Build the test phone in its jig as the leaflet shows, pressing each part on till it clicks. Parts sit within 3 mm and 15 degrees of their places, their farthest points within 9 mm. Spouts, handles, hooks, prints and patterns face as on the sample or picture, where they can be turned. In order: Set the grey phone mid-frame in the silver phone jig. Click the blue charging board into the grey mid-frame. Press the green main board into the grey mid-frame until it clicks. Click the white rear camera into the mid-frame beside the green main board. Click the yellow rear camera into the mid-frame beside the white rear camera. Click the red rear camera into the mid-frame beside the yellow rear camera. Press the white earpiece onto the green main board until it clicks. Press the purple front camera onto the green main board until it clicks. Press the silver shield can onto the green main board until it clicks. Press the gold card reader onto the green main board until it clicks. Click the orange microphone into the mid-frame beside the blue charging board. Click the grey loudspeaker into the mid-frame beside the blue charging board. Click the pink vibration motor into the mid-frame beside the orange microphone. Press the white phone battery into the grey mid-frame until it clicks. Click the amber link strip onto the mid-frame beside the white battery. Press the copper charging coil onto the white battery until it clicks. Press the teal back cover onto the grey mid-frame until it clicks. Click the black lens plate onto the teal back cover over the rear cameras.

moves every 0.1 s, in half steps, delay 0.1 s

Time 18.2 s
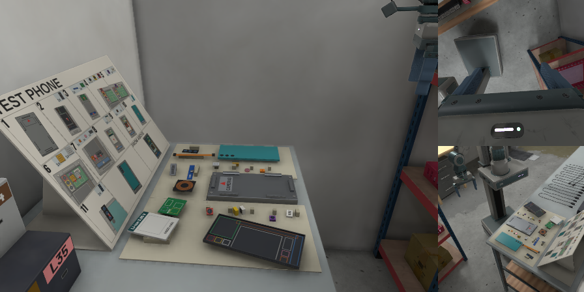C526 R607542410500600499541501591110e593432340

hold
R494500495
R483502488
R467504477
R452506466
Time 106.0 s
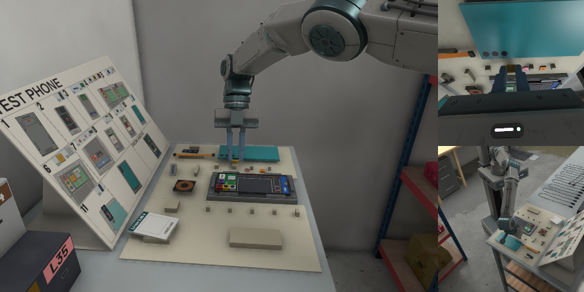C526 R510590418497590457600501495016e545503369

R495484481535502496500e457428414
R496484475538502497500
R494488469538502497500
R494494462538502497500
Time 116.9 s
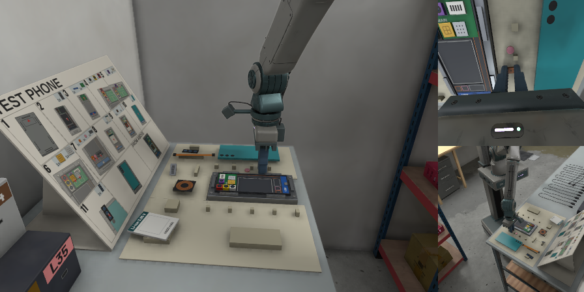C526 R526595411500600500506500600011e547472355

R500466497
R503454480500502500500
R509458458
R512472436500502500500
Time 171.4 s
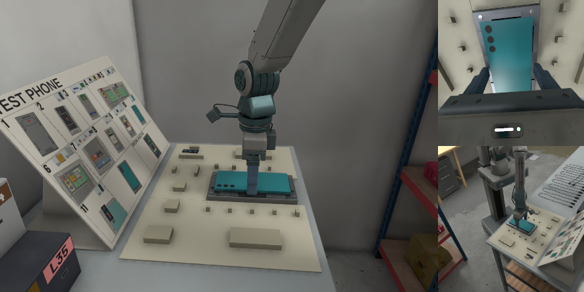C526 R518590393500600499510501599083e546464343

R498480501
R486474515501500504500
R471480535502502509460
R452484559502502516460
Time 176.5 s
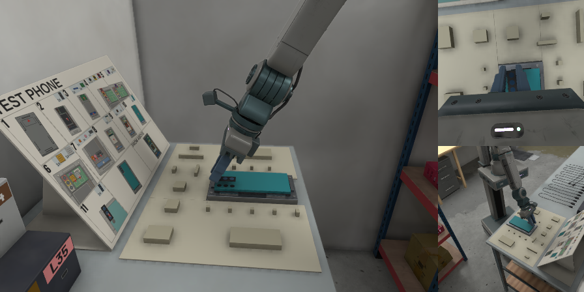C526 R497585388455589504510500600017e566460363

R502500499
R500500500
hold
R498504501
R498508501500502500500
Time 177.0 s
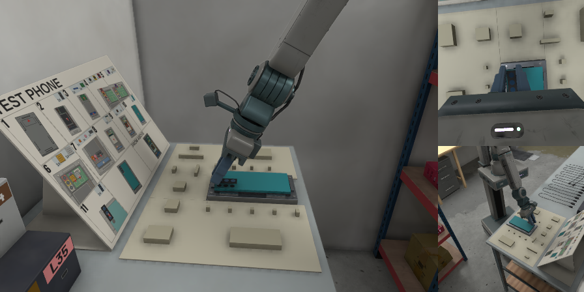C526 R497585388455589504510501600017e567460364

R498512501
R498512501
R499510498
R499506498
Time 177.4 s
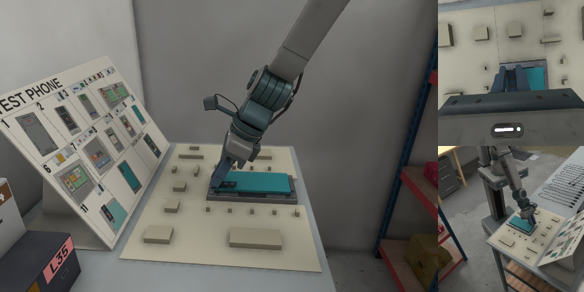C526 R497588388455589504511501599017e567461365

R500502500501500502510
R500500500500500500504
hold
R499498498500500500500
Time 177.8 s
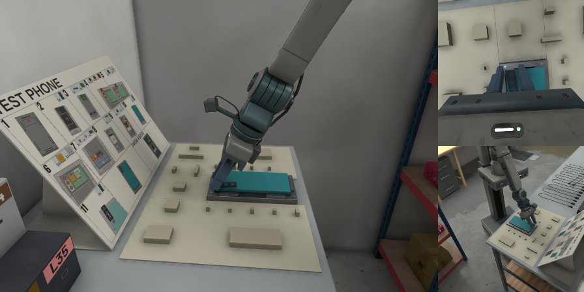C526 R497588388455589504510501599021e567462366

hold
hold
hold
hold
R500488500
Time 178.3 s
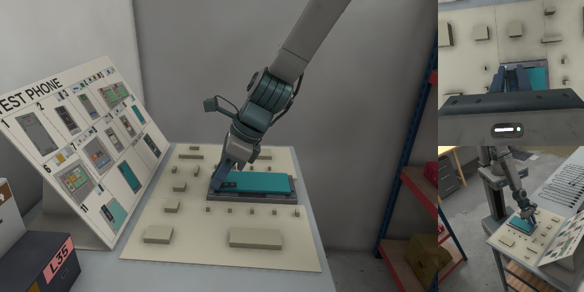C526 R496588388455589504511501599021e567462366

R500480500500500497500
R504484499499500488500
R510498497496500475500
R512502499496500468500
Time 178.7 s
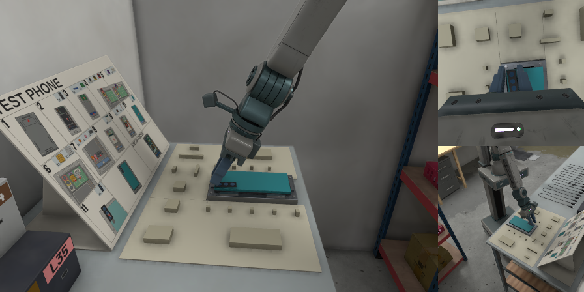C526 R497586388457590504511501599021e564459361

R513502498496500465500
R517504499496500465500
R517506499498500464500
R516506498498500464500
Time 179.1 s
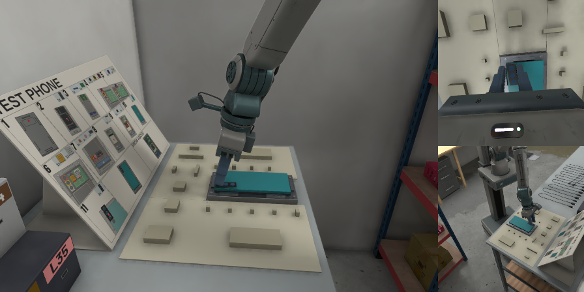C526 R500586388478598501511501599021e548461343

R513504498497500467500
R510502500499500478500
hold
hold
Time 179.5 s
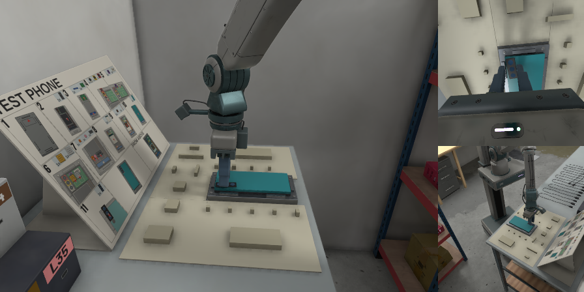C526 R502587387500600500511500599021e540467335

R500500500500500500479
hold
hold
hold
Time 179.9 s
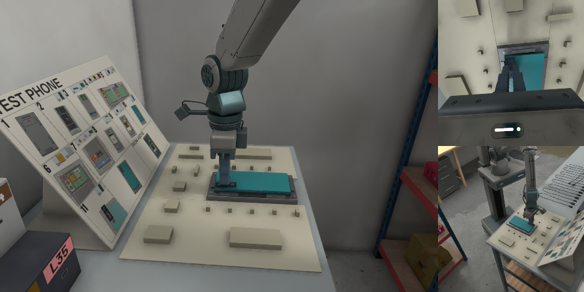C526 R503587387500600500511500599000e540468335

R500502500
R500508500
R501512502
R501516502
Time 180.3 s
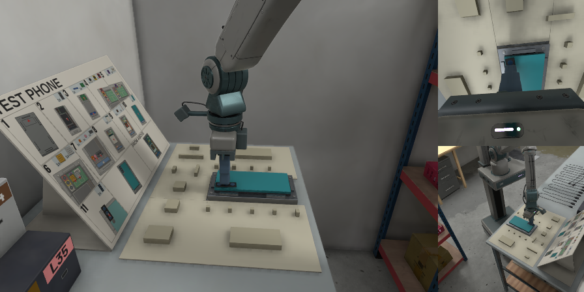C526 R503588387500600500511500599000e539468335

R500516500
R499516498
R500520500
R500522500
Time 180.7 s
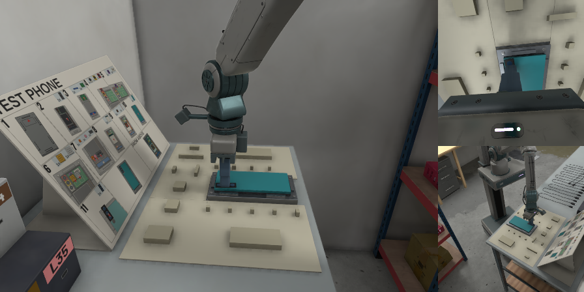C526 R503589388500600500511500599000e539469336

hold
hold
R500496497
R502470499
R515446504
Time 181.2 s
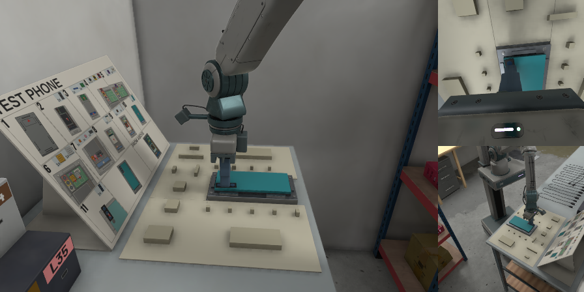C526 R503589388501600500511500599000e539469336

R532432509498500501540
R545426513500500500540
R551420514500500500540
R555414513500500500540e547440482
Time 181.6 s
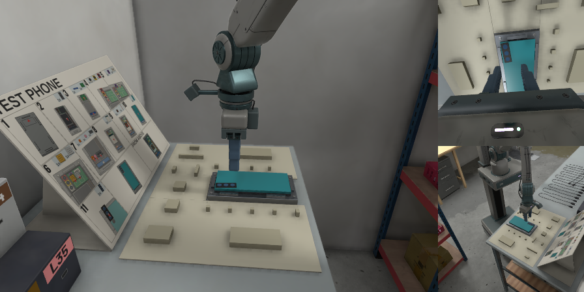C526 R509575390500600500511500599046e545460335

R554414514500500500534
R544430512
R532450509
R518474504
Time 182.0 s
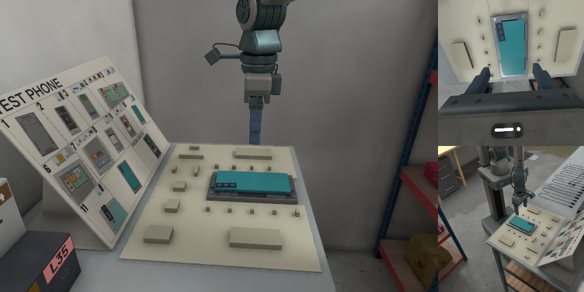C526 R519560392500600500511500599080e555449332

hold
hold
hold
hold
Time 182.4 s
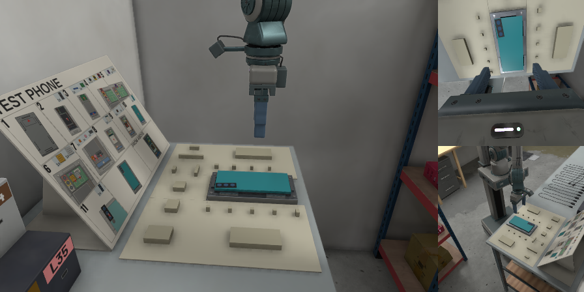C526 R520558392500600500511500599080e557447331

hold
hold
hold
hold
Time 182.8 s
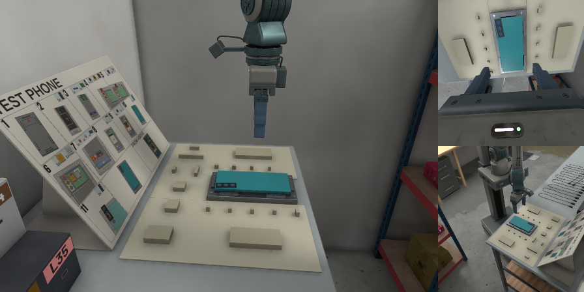C526 R520558392500600500511500599080e557447331

hold
hold
hold
hold
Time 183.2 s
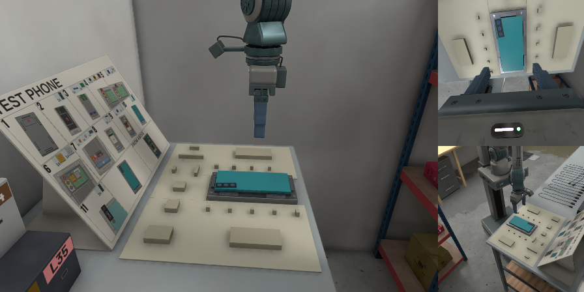C526 R520558392500600500511500599080e557447331

done
